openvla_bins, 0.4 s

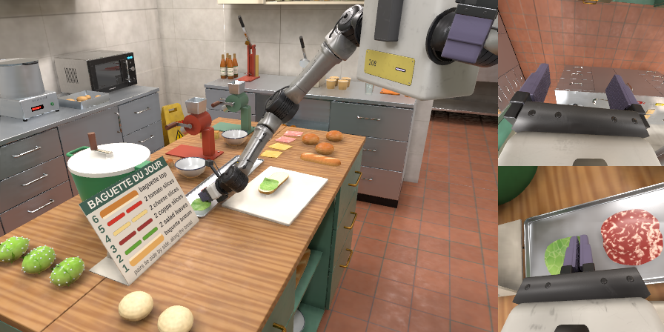R -173 115 1459, -72 39 58, 47 -35 81, 3. L 285 -156 502, -14 88 44, 53 -31 79, 94. Base. Camera 732, -1 -91 -41

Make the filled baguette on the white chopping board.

125 102 112 129 128 127 0 128 128 128 128 128 128 255 128 128 128
